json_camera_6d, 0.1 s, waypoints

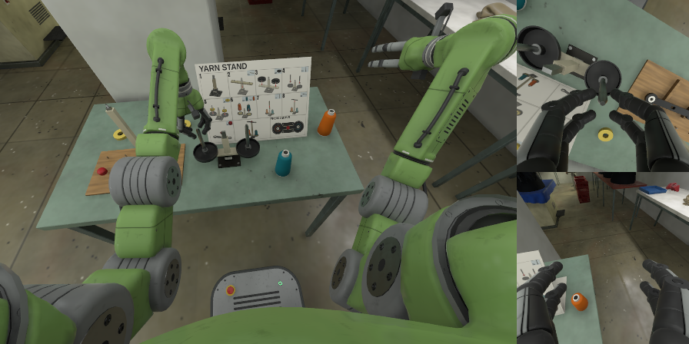R 395 -323 562, 7 -43 90, 100 8 -4, 116, tips 18 -66 147, 18 66 147, -18 66 146, -18 -66 147. L -208 -142 668, 1 54 84, -86 44 -27, 19, tips 19 18 147, 18 -18 147, -18 -18 146, -18 18 146. Base. Camera 653, 0 -53 -85
{"right": {"position": [0.395, -0.323, 0.562], "rotation": [0.051, -0.898, -0.438, 0.996, 0.077, -0.042], "gripper": 0.116, "thumb": [0.018, -0.066, 0.147], "index": [0.018, 0.066, 0.147], "middle": [-0.018, 0.066, 0.146], "ring": [-0.018, -0.066, 0.147]}, "left": {"position": [-0.208, -0.142, 0.668], "rotation": [0.518, 0.717, -0.467, -0.856, 0.441, -0.271], "gripper": 0.019, "thumb": [0.019, 0.018, 0.147], "index": [0.018, -0.018, 0.147], "middle": [-0.018, -0.018, 0.146], "ring": [-0.018, 0.018, 0.146]}, "base": [0.000, 0.000, 0.000]}

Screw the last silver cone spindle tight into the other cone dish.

{"right": {"position": [0.395, -0.322, 0.562], "rotation": [0.043, -0.896, -0.442, 0.997, 0.068, -0.041], "gripper": 0.117, "thumb": [0.018, -0.066, 0.147], "index": [0.018, 0.066, 0.147], "middle": [-0.018, 0.065, 0.147], "ring": [-0.018, -0.065, 0.147]}, "left": {"position": [-0.218, -0.130, 0.660], "rotation": [0.995, 0.077, -0.063, -0.099, 0.845, -0.526], "gripper": 0.020, "thumb": [0.019, 0.018, 0.147], "index": [0.018, -0.018, 0.146], "middle": [-0.018, -0.018, 0.146], "ring": [-0.018, 0.018, 0.147]}, "base": [0.000, 0.000, 0.000]}
